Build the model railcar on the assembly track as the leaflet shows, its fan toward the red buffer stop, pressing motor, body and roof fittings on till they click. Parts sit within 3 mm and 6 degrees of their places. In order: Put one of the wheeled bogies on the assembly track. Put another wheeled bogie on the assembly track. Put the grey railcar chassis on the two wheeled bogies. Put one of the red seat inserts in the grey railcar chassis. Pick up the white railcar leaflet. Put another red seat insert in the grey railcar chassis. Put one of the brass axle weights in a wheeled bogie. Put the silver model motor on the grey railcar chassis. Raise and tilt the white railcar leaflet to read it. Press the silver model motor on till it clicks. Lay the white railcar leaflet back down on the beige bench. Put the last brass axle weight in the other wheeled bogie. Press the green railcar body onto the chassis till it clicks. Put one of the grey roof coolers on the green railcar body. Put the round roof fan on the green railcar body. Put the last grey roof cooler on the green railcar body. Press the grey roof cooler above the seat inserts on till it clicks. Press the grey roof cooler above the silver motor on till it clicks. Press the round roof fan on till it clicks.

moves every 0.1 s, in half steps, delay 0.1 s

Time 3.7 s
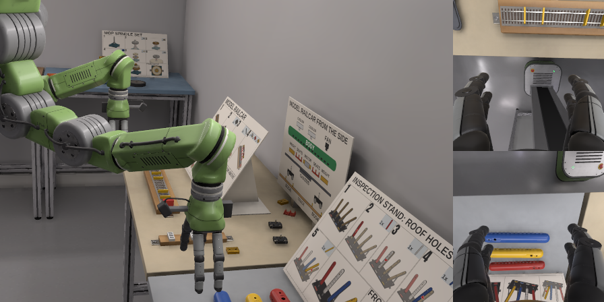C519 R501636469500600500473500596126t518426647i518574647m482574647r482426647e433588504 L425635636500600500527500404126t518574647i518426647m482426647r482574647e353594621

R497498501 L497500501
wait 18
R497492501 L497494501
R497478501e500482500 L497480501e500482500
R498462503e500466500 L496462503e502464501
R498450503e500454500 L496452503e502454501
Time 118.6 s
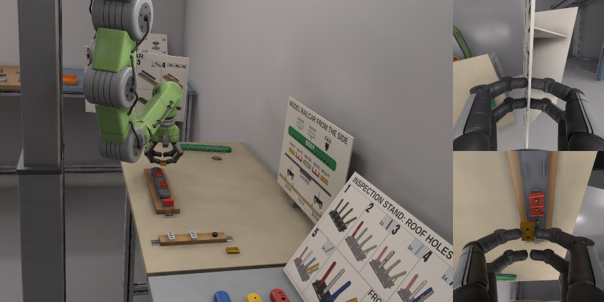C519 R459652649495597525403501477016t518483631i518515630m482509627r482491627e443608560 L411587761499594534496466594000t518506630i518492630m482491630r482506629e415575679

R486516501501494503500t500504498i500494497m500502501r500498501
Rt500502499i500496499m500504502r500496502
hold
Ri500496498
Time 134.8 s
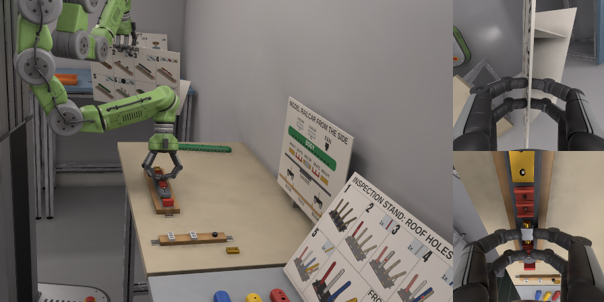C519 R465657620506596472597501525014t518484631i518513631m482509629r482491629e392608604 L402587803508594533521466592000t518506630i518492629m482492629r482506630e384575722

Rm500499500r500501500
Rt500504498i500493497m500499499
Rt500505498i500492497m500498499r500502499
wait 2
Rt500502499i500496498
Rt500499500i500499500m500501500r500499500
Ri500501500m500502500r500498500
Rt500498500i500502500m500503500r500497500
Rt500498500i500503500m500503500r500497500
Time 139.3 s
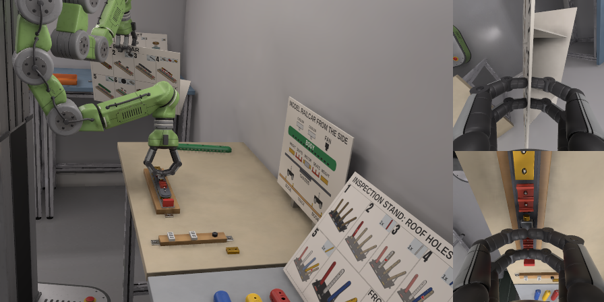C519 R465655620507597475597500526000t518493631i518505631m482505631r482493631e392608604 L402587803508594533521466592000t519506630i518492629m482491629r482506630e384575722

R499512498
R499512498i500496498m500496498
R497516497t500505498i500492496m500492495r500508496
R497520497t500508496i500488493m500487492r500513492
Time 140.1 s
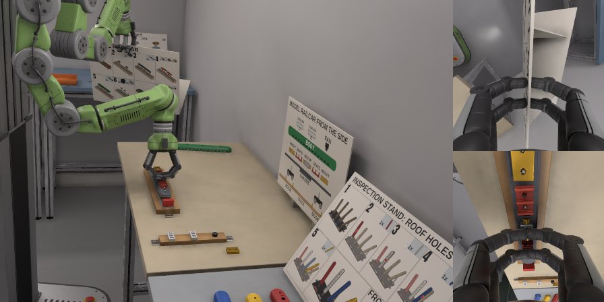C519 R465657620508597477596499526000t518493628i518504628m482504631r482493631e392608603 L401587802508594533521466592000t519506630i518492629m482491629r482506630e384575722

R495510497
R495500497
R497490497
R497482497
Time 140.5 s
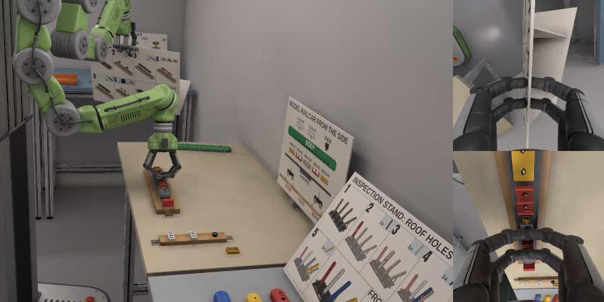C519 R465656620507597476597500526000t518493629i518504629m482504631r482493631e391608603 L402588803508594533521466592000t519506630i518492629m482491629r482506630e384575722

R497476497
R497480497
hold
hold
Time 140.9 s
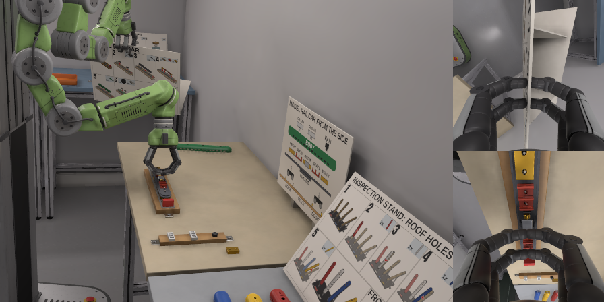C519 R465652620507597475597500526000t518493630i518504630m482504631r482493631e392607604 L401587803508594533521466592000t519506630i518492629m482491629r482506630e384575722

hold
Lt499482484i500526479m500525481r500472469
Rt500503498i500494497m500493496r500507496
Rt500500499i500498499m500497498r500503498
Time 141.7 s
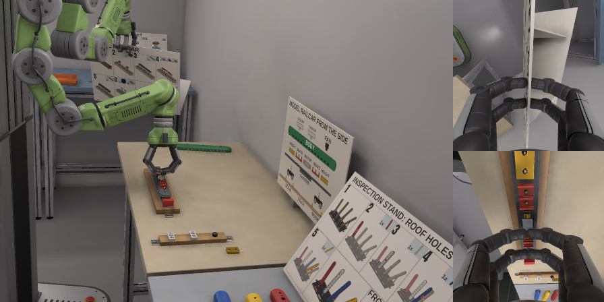C519 R465652620507597475597500526000t518491630i518504630m482505631r482492631e392607604 L402587803508594533521466592000t518506630i518492630m482491629r482506630e384575722

R515500454t500480501i500523501m500523501r500480501
R522500435t500479501i500525500m500524500r500478500
R528498416t500487501i500517500
R531498405
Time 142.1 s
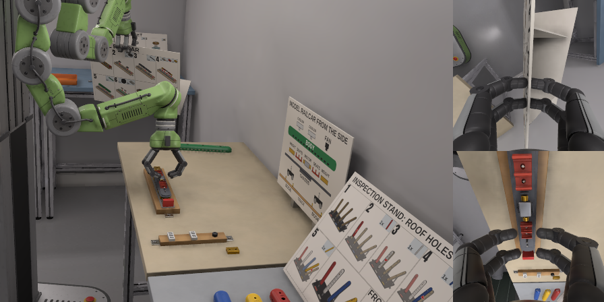C519 R469653609507597476597500526040t518471632i518527631m482527631r482473631e393608601 L402587803508594533521466592000t518506630i518492630m482491629r482506630e384575722

R533500399i500502500r500498500
R531500394t500501499
R528500394m500499500
R524498393m500499500
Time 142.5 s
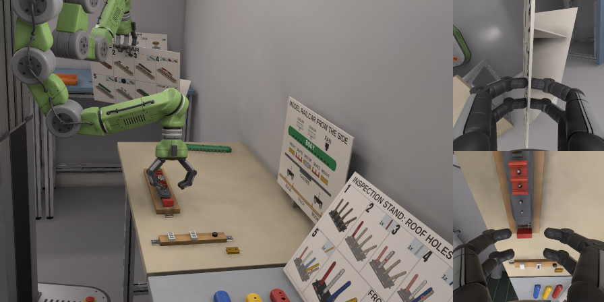C519 R476653588506597476597500526047t518468632i518531631m482531630r482469631e397607598 L402587803508594533521466592000t518506630i518492630m482491629r482506630e384575722

R522500392t500501499
R522500392
R518500391
R515500393
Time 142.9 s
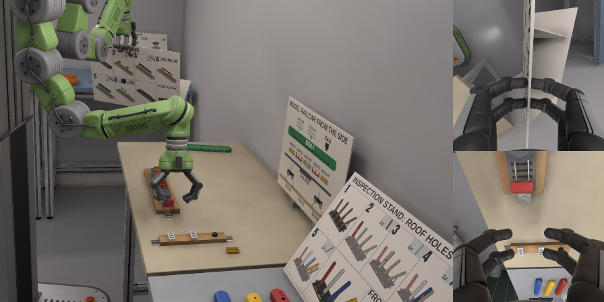C519 R481653566507597476597500526046t518469630i518531631m482530630r482469631e402606593 L402587803508594533521466592000t518506630i518492630m482491629r482506630e384575722

R514500398
R511500412
R507500430 Lm500525482r500472468
R502500449
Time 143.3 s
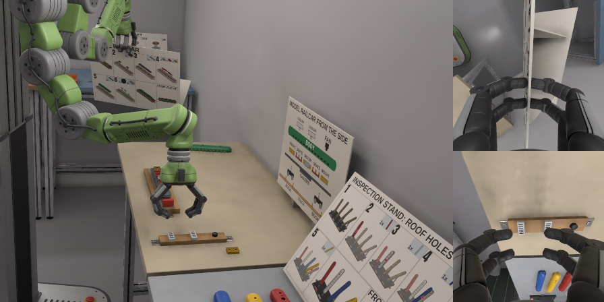C519 R484653546506597476597500526046t518470630i518531631m482530630r482469631e408604586 L402587802508594533521466592000t518506630i518492630m482491629r482506630e384575722

R501500469
hold
hold
R498498500
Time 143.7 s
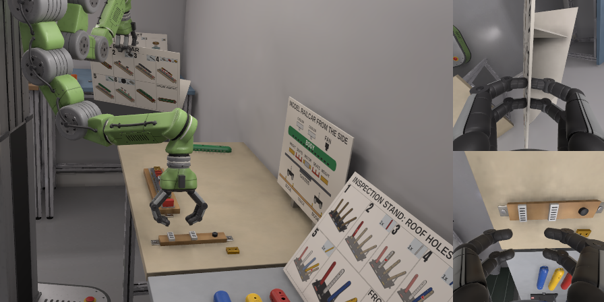C519 R484653541507597476597500526046t518470630i518531631m482530630r482469631e409603585 L402587802508594533521466592000t518506630i518491630m482491629r482506630e384575722

hold
B500497505
B502487518
B504473536
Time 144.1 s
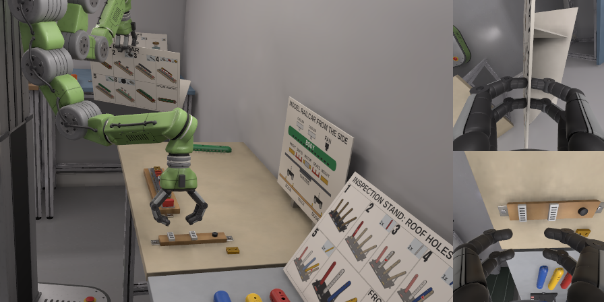C519 R485653542507597475596500527046t518470630i518531631m482530630r482469631e410603584 L400588803507594533520466592000t518506630i518492630m482491629r482506629e382575721

B507461552
B508455561
B509454563
B507458556
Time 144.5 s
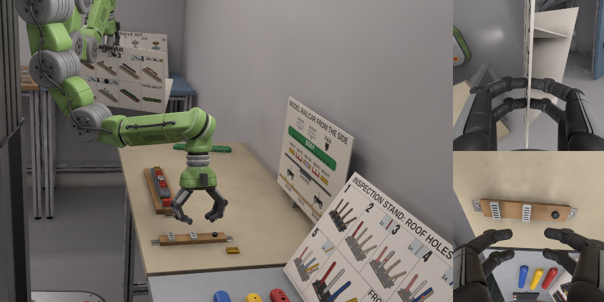C519 R503653545511597477591500541046t518470630i518531631m482530630r482469631e424603576 L379587790502594534506466594000t518506630i518492630m482491629r482506629e374575706

B505468543
B503482525
hold
hold
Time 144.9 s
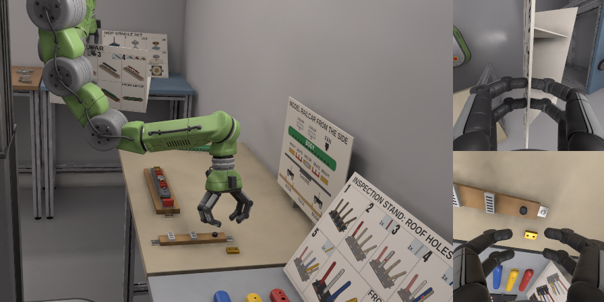C519 R516654549513597478586500551046t518470630i518531631m482530630r482469631e431603573 L367586779498594535496465594000t518506630i518491630m482491629r482506629e370575699

hold
hold
hold
hold
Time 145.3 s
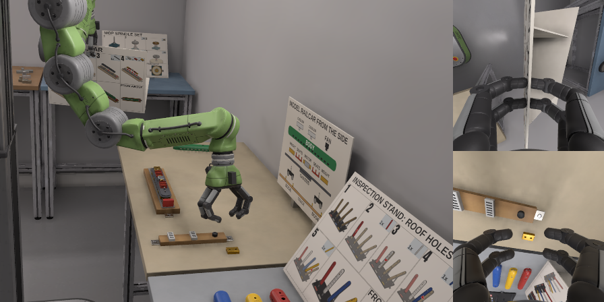C519 R515653551513597478586500551046t518470630i518531631m482530630r482469631e431603573 L366588782499594534496466594000t518506630i518491630m482491629r482506629e370575699

hold
hold
hold
hold
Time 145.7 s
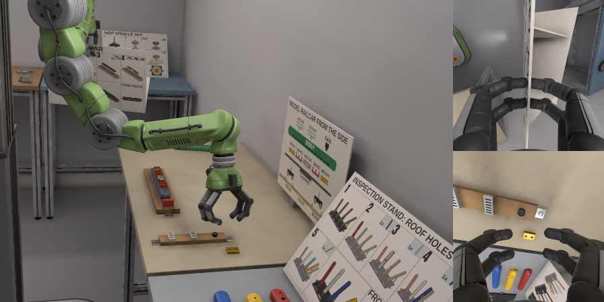C519 R515653550513597478586500551046t518470630i518531631m482530630r482469631e431603573 L367587780498594534496466594000t518506630i518491630m482491629r482506629e370575698

L504498500501502498500i500526480r500472467
L518496496503504499500
L532496495503508499500
L544496495502512501500
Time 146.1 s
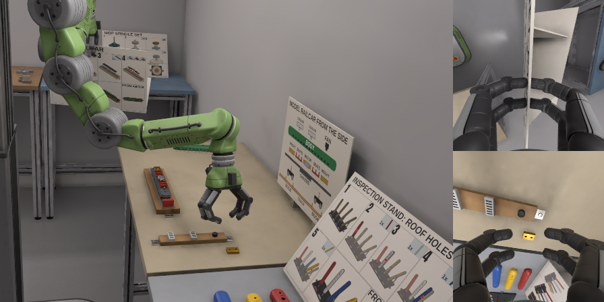C519 R515653551513597478586500551046t518470630i518531631m482530630r482469631e431603573 L369587781499594534498466594000t518505630i518491630m482491629r482506629e371575698

L559496496500518500500
L573496497501520498500
L584496492502524496500
L593496485503526499500
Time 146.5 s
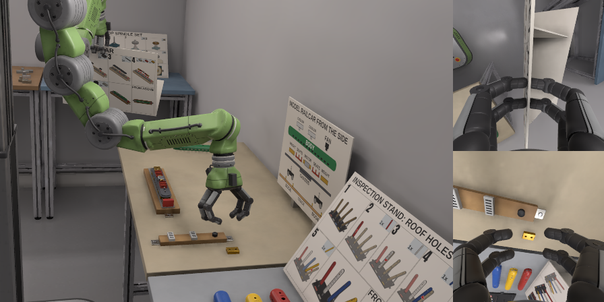C519 R515653550513597478586500551046t518470630i518531631m482530630r482469631e431603573 L383587781503594534510466594000t518505630i518491630m482491629r482506629e375575698

L598496479503528499500
L600496473501528498500
L595496468501528498500
L594496465501528498500
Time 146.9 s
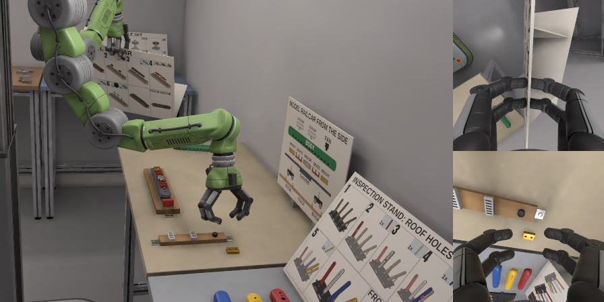C519 R515653550513597478586500551046t518470630i518531631m482530630r482469631e431603573 L404587776509594532528466590000t518505630i518491630m482491629r482506629e380575697

L593494460502528496500
L590494456502528496500
L587496450501526498500
L585496446499526497500
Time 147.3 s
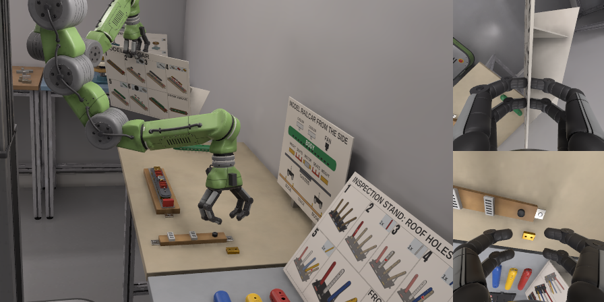C519 R515653550513597478586500551046t518470630i518531631m482530630r482469631e431603573 L424587768516594530546466582000t518505630i518491630m482491629r482506629e385575695

L583496441499528497500
L579496439502528496500
L577496435502528496500
L574496431499528497500
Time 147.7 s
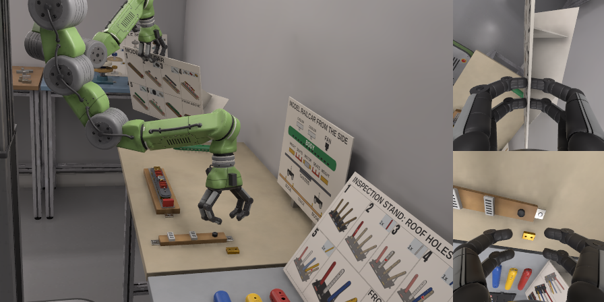C519 R515653550513597478586500551046t518470630i518531631m482530630r482469631e431603573 L442587756521594527561466572000t518505630i518491630m482491629r482506629e389575692

L570496427499526497500
L565496424499526497500
L562496420501526498500
L559496418501526498500
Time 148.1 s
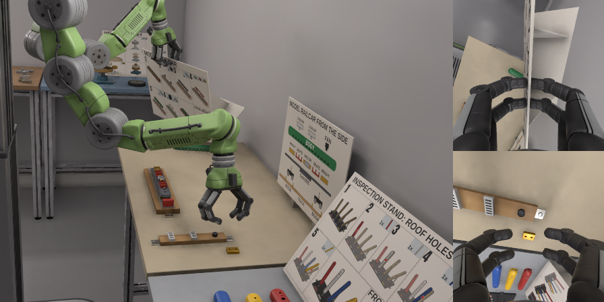C519 R515653550513597478586500551046t518470630i518531631m482530630r482469631e431603573 L457587740526594522573466559000t518505630i518491630m482491629r482506629e393575688

L554496415499524497500
L548496412499522497500
L546496409499522497500
L544496408499520497500
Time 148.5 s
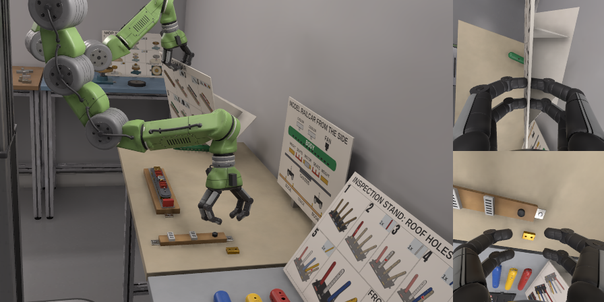C519 R515653550513597478586500551046t518470630i518531631m482530630r482469631e431603573 L468587722529594518582466546000t518505630i518491630m482491629r482506629e396575683

L540496408499518497500
L534496405499516497500
L529498402499514497500
L526496400499512497500
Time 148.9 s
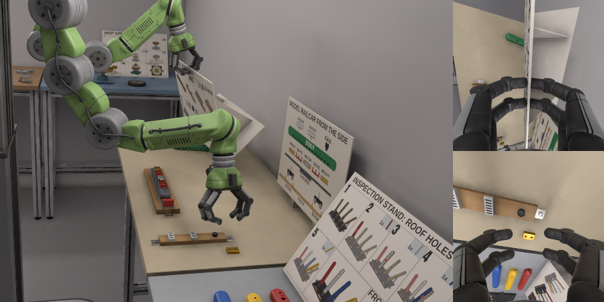C519 R515653550513597478586500551046t518470630i518531631m482530630r482469631e431603573 L477587702531594514587466535000t518505630i518491630m482491629r482506629e398575678

L518496400499510497500
L515496399499510497500
L509496397498508499500
L504496397
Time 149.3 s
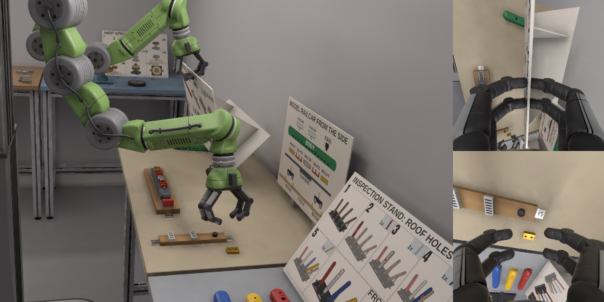C519 R515653550513597478586500551046t518470630i518531631m482530630r482469631e431603573 L482587680532594512590466528000t518505630i518491630m482491629r482506629e400575672

L500496397499504497500
L494496399
L490496406
L488496418496502498500
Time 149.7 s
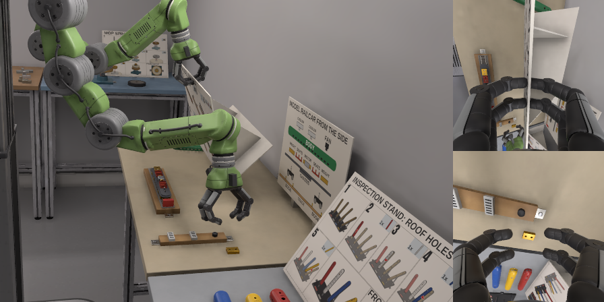C519 R515653550513597478586500551046t518470630i518531631m482530630r482469631e431603573 L482587659533594511590466527000t518505630i518491630m482491629r482506629e401574665

L487498433
L486498447
L488500464
L492504477499500502500
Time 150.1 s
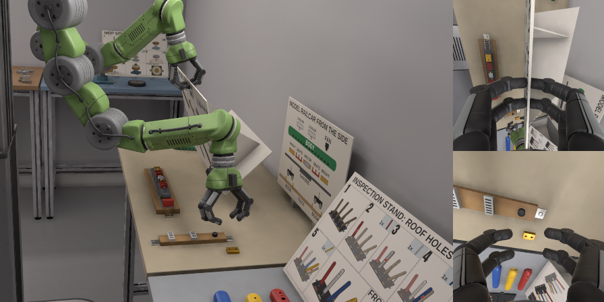C519 R515653550513597478586500551046t518470630i518531631m482530630r482469631e431603573 L480587645533594510590466526000t518505630i518491630m482491629r482506629e401574661

L496516491498500504500
L497526496497500505500
L497536501495502509500i499526480m499525482r499472466
L498542504494502511500e503508504
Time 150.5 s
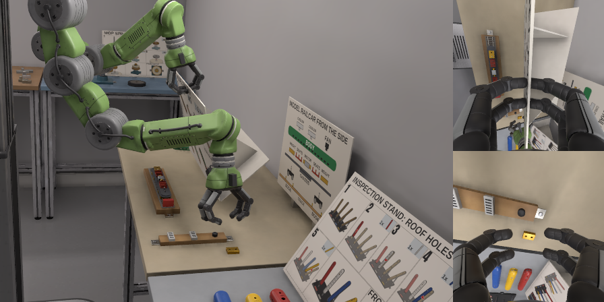C519 R515653550513597478586500551046t518470630i518531631m482530630r482469631e431603573 L479592642529595509592470527000t518505630i518491630m482491629r482506629e402575660

Re502498501 L498540504495500509500e499502506
L496534503496500507500e501502503
L496524500498500504500e502506501
L497516501499500502500e503506499
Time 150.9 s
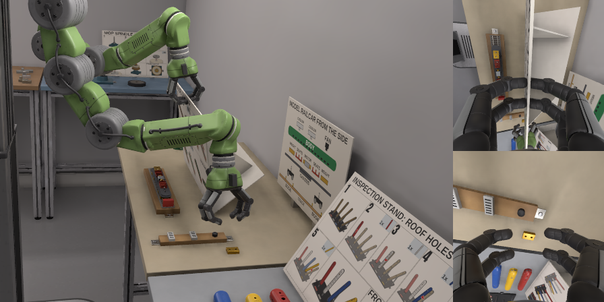C519 R515653550513597478586500551046t518470630i518531631m482530630r482469631e431603573 L479600643521598506594478527000t518505630i518491630m482491629r482506629e402576661

Le503504499
hold
hold
L496500503500500500500t501486488i499521486m499520488r499477477
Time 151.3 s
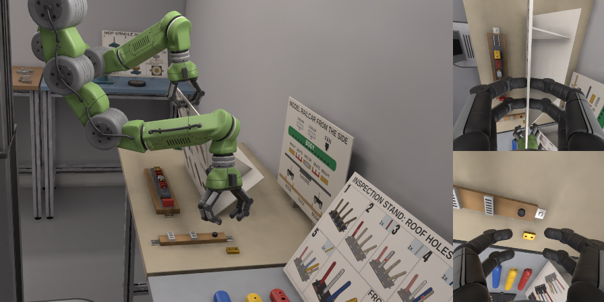C519 R515653550513597478586500551046t518470630i518531631m482530630r482469631e431603573 L479602643521598505594479527000t518505630i518491630m482491629r482506629e402576662

Lt500495496i500508496m500508497r500490493
Lt500501500i500500501m500501500r500500501
Lt500501500i500499500m500499500r500501500
Lt500502500i500498500m500498500r500502500
Lt500502500i500498500m500497500r500502500
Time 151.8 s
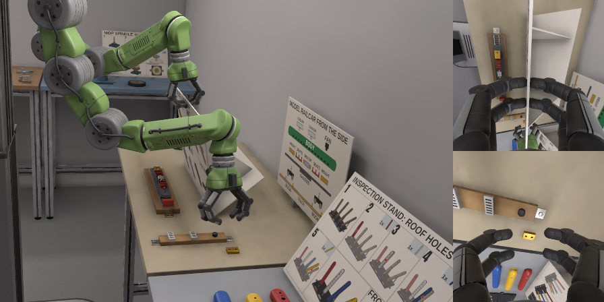C519 R515653550513597478586500551046t518470630i518531631m482530630r482469631e431603573 L479602643520598505594479527001t518507630i518490631m482490630r482507630e402576662

Lt500507500i500494500m500494500r500506500
Lt500510500i500491500m500491501r500510501
Li500494500m500494501
hold
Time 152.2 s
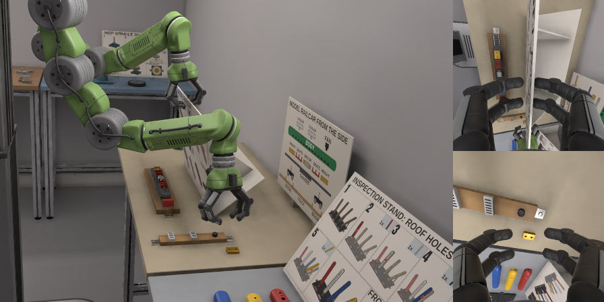C519 R515653550513597478586500551046t518470630i518531631m482530630r482469631e431603573 L479602643520598505594479527018t518517631i518483631m482482630r482516630e402577662

hold
hold
L499500502
L507498504499500502500
Re504500502 L516494509e519482499
